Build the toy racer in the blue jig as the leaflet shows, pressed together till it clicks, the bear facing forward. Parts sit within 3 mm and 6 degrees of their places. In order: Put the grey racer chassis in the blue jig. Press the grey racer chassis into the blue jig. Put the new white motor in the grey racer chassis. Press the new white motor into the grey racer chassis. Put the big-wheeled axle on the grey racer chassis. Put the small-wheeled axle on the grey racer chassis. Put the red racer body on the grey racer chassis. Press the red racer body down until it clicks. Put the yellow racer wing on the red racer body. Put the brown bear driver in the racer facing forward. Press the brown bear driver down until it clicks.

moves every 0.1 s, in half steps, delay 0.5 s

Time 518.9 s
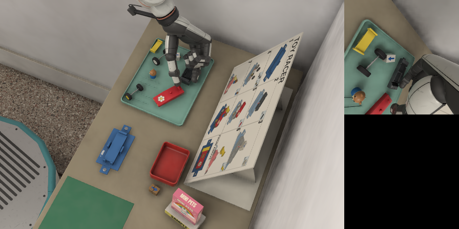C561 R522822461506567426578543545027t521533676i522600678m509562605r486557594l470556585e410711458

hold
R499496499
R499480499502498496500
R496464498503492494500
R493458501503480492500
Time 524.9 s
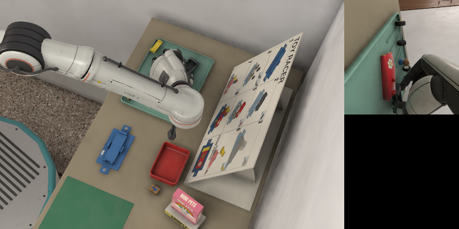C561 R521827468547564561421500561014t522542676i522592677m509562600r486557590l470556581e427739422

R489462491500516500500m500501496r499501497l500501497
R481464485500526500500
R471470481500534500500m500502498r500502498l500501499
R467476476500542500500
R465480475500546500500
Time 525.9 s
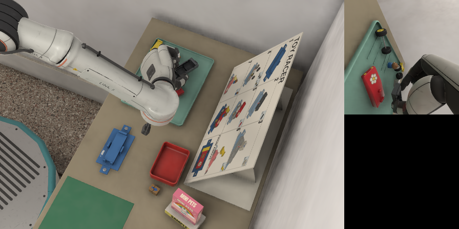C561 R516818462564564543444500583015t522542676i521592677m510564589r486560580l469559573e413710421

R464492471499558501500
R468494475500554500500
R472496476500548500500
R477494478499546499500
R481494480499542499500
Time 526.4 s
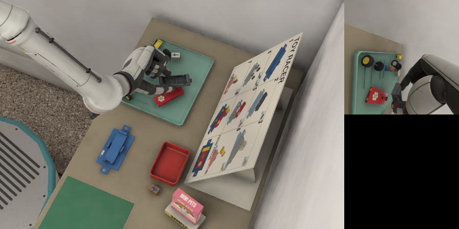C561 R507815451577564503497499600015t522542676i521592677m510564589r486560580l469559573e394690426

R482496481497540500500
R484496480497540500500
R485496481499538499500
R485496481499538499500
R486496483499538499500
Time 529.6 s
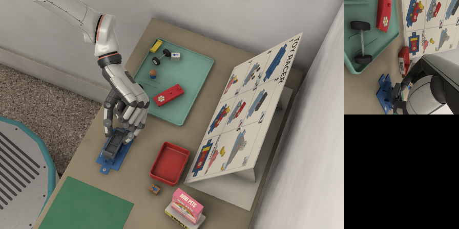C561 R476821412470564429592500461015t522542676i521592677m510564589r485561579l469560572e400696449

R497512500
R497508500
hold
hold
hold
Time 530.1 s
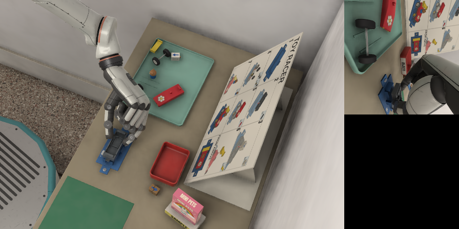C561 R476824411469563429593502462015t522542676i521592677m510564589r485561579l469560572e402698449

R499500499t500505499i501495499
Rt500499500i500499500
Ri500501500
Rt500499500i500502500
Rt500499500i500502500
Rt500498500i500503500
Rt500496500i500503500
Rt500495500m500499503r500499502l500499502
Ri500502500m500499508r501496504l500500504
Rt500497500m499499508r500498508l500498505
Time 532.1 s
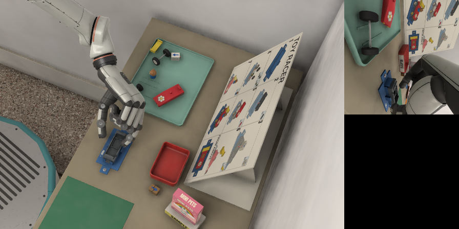C561 R471822410473558424593494463027t521533676i521600678m509562602r486557591l469556584e400697451

R494516497
R494516497
R493518496
R495518494
R495518494i502498500
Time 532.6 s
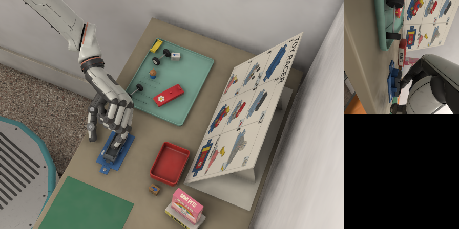C561 R466825410476551418592484464027t521533676i521601678m509562605r486557594l469556584e404702455

Ri502497500
hold
R493516493i503497500
Ri503496500
R493518493
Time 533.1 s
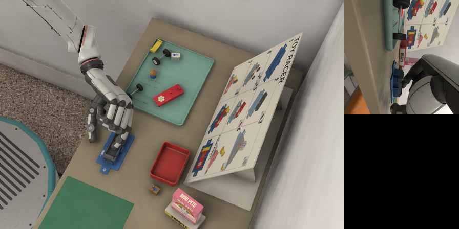C561 R466826410477550417592482464027t521533676i520602678m509562605r486557594l469556584e405703456

R492522494
R490524493
Ri504496500
R492522491i504495500
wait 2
R493512493i505494500
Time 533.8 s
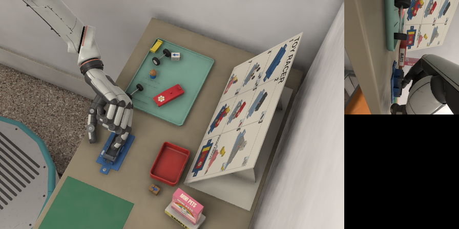C561 R466826410478550416592481465027t521533676i520601678m509562605r486557594l469556584e405704456

R496502496
R497492497
R499484499
R501474504501496501500
R502462511500488497500i499498500
R509460524500474494500i497503500
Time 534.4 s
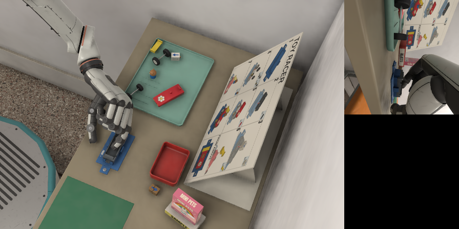C561 R466826410477550417592482464027t521533676i522601678m509562605r486557594l469556584e405703456

R514466536499462496500i497504500
R521474549499452496500
R528480556499444496500
R531484562503440494500
R535486566506438495500
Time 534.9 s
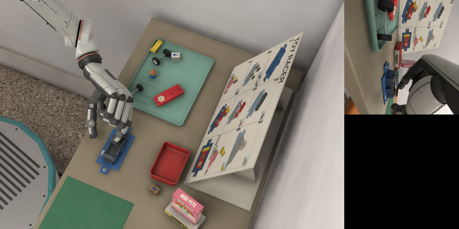C561 R468818412486551415595481473025t521533676i523596678m509562605r486557594l469556584e398696455

R539488568509440497500
R542492571510442499500
R544494571510442499500
R543494569510444502500
R546496569508446503500
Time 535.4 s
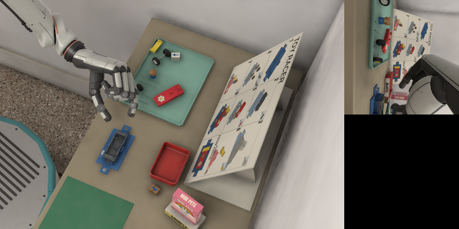C561 R479813429532551420594477524027t521533676i522600678m509562605r486557594l469556584e389689453

R549498569506446503500
R550500568503446503500
R549500567498446504500
R549504567494446505500
R552506570487446504500
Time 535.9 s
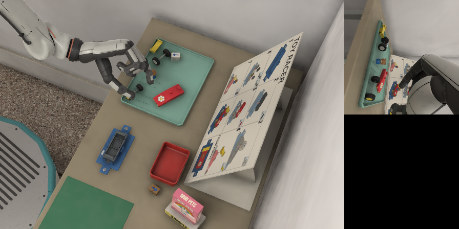C561 R492811450566555449571476566027t521533676i522600678m509562605r486557594l469556584e387686446

R550510568483446502500
R546514561482452501500
R538520549483460502500
R527526535486470502500
R515528519491482503500
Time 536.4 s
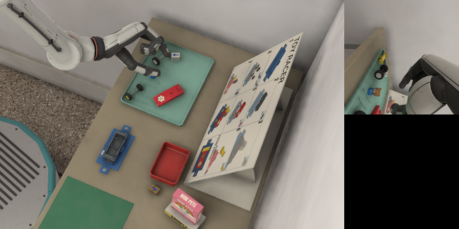C561 R507812471581556482532484593027t521533676i522600678m509562605r486557594l469556584e393690441

R505516509
hold
hold
hold
R500498500t509507501i506490500m499498490r500498492l501498494
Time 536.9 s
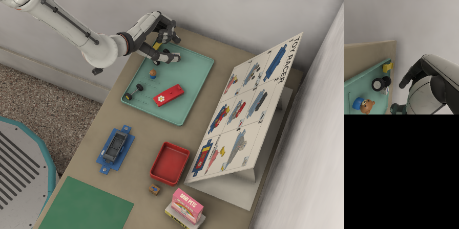C561 R516819484583556499501500600027t521533676i522600678m509562605r486557594l469556584e402697442

hold
Ri505493500m499497491r500497493l501499495
Ri503498500m499497494r500498496
hold
hold
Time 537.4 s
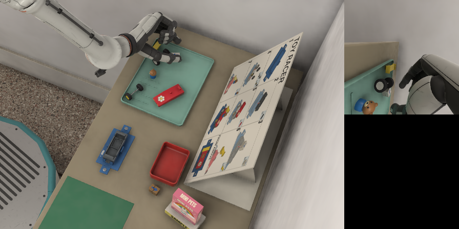C561 R516819485583556500500499600023t523535676i524597678m509562602r486557592l470555583e403698442

Rm500499499
hold
hold
R497504500
R496512498500498500500
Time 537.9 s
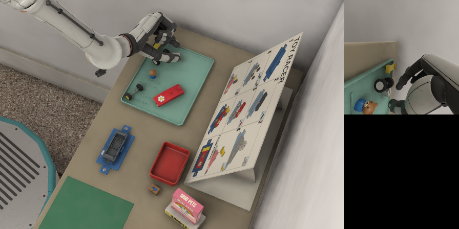C561 R516819485583556500500499600012t530540677i530590678m507557591r486554584l470554577e403698442

R496518498
R497518500
R497514500
R497508500
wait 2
R499498499
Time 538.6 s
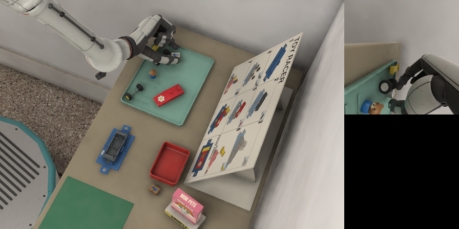C561 R516823485583556501499499600012t530540677i530590678m507557590r486554584l470554577e405700442

hold
Rt500507500i500491500
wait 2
Rt500503500i500497500
Rt499504499i499496499
Rt499506499i499494498
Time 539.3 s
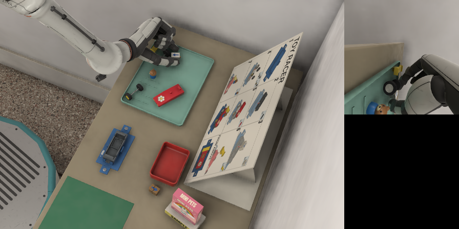C561 R516824485583556501499499600009t530542677i530588678m507557590r486554584l470554577e406701442

Rt499507499i499493498
Ri500492498
Rt501508498i500492497
Rt502509497i500491497
hold
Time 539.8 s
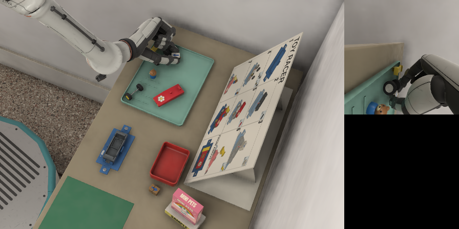C561 R516824485583556501499499600002t529546677i529582678m507557590r486554584l470554577e406701442

hold
hold
R497478500
R496456496499498501500
R491434484499494501500
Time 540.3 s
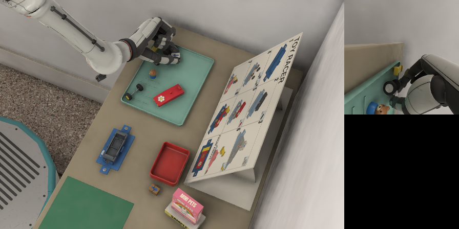C561 R516824485583556501499499600001t529547677i530581678m507557590r486554584l470554577e406701442

R483426467500488500500
R469426441501476499500
R456434415500466500500
R448450398501460501500
R446464389500456503500
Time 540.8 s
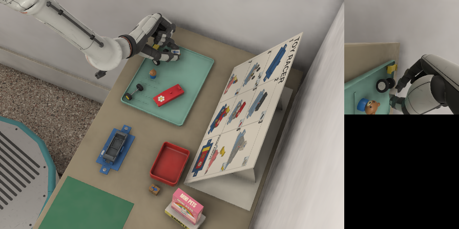C561 R515816483582557502497500600001t530547677i530581679m507557590r486554584l470554577e401696440

R446476386500454503500
R444484385500452503500
R446492386500452503500
R443498384499452501500
R444506385499454501500
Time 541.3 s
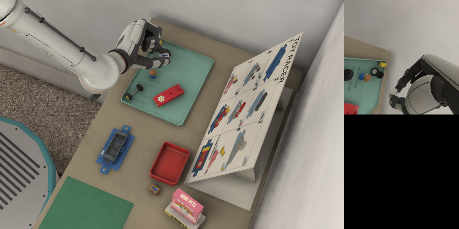C561 R504800462578555528466500594001t530547677i530581679m507557590r486554584l470554577e393689425

R446512386500454500500
R448522392500454500500
R452534399499456501500
R460550419499466501500
R472562444499476501500
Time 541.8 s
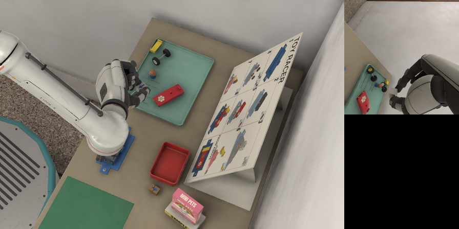C561 R488798432558556559429500570001t530547677i530581679m507557590r486554584l470554577e399698407

R483562470499486501500
R492552488
R497532500
hold
hold
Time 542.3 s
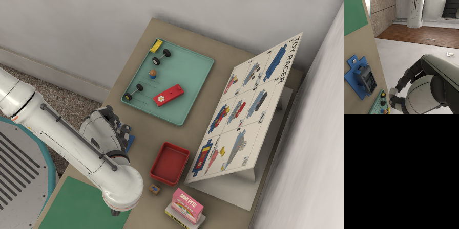C561 R475808409534555576409500542001t530547677i530581679m507557590r486554584l470554577e407717394

hold
R497498500500498500500
hold
R500504500500498500500
R501508501501496501500
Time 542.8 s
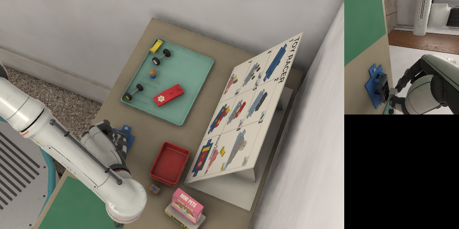C561 R474816407533556576408499540001t530547677i530581679m507557590r486554584l470554577e409721392

R500514500
R499516501
R499514501500500500500
R499510501
hold
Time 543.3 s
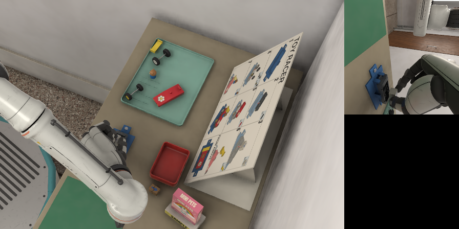C561 R474817407530556577407499537001t530547677i530581679m507557590r486554584l470554577e410723392

hold
R499500501
hold
hold
hold
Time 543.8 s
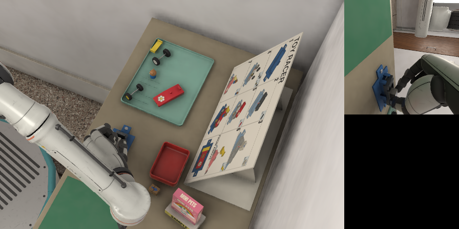C561 R474820407530555578407498537001t529547677i530581679m507557590r486554584l470554577e411726392

Rt505487499i500509500
Rt507481498i499509500
Rt508478498i499509500
Rt500496500i500505500
Rt495508502i501501500
Rt494512502i501499500
Rt496508501i500498500
Rt498504500
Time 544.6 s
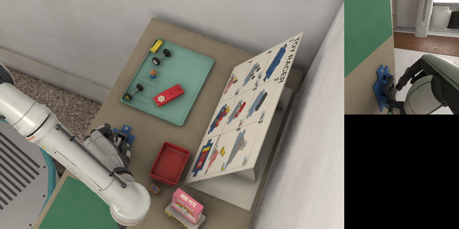C561 R474821407530556578407498537023t536529675i529590678m507557590r486554584l470554577e411726392

hold
hold
hold
hold
hold
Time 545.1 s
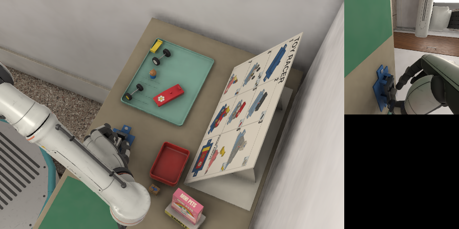C561 R474820407530556578407498537013t530539677i530590678m507557590r486554584l470554577e411726392

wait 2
R499492501t491494500i492509500m502503513r500503509l500501504
R501486499500502500500t491489500i492514500
R510490488504512504500t494487500i494515500
R519498477510522507500m500503504l501500503
R522504471512528510500
R525504471512528510500t500499499
R516508479511522506500l500501501
R506510489506516503500l500501501
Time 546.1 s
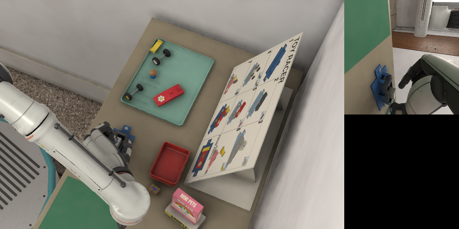C561 R476819406532555577409496541031t522530677i522603678m509560603r486556593l470555581e411726391

R503512497503508500500
R501512501
R500510503
hold
hold
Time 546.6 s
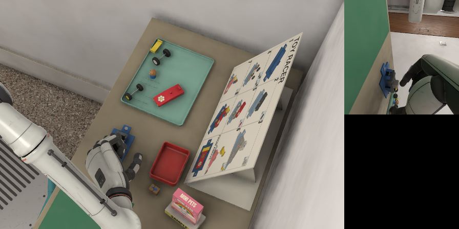C561 R481821400544551574420485558037t522526676i522607678m509562605r486557593l470555584e410733384

R499496501i501498499
R497492500
R497494494
R497498491
R500504494i500501500
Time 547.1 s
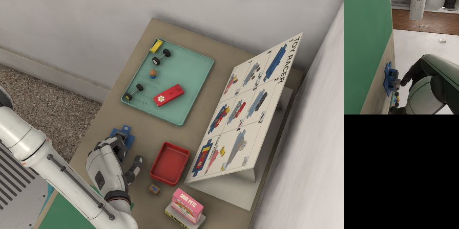C561 R482822399545550574421484559038t522526676i521608678m509562605r486557593l470556584e410735384

R500508500i500501501
R500506503
Ri500500501
hold
Ri501500500
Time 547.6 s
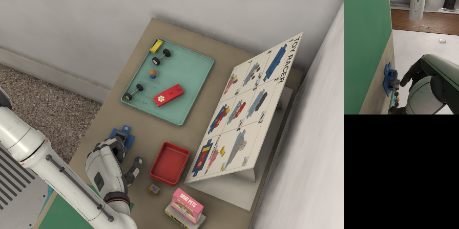C561 R482822398545551574420485559037t522526676i522607677m509562605r486557593l470556584e410735383

Rt500498500i501502500
R499496501t500497500i502504500
R497488503
R497470503497500497500i501503500
R497450503499502496500i499500500
R498432510504508493500
R499424517512516492500
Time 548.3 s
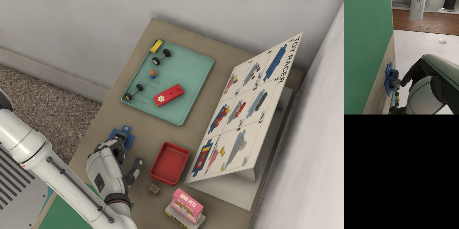C561 R482822398545550574421484559039t522525676i521608678m509562605r486557593l470556584e410735383

R500428530524530491500
R501440542536542491500
R503456550540546493500
R503466552540548496500
R505474558537552498500
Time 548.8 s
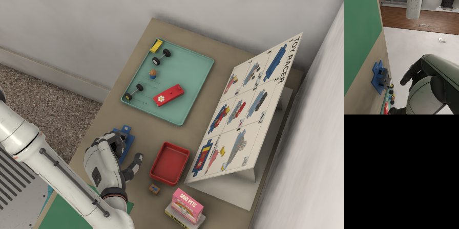C561 R482810399550547572423487562042t522523676i521611678m509562605r486557593l470556584e405723385

R508476564533554500500
R510478572524556502500
R514480580515558505500
R516484587505556506500
R516488590494550505500
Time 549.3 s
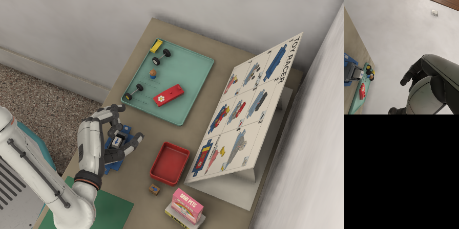C561 R484795410580524556453467582042t522523676i521610678m509562605r486557593l470556584e396707389

R516492587489542505500
R516496584486536505500
R519500578483530505500
R520502580481528506500
R520506583483526511500
